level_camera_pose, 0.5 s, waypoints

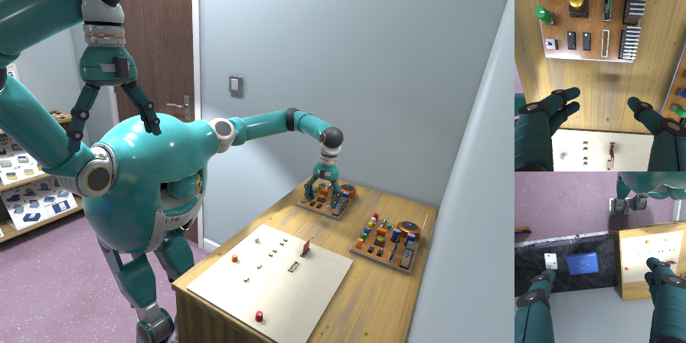R -240 176 542, 0 100 0, 61 0 79, 126, tips 0 -75 146, 12 74 147, -12 74 147. L 257 531 993, -2 100 1, 84 2 -54, 69, tips 0 49 146, 12 -37 147, -12 -38 147. Base. Camera 624, 2 40 92, 100 -5 0
R440544385500600500561500579126t500500500i500500500m500500500 L564633498498600501584502446069t500500500i500500500m500500500 B500500500

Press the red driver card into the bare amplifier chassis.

L551633463498600499584501446030t500480500i500519500m500519500
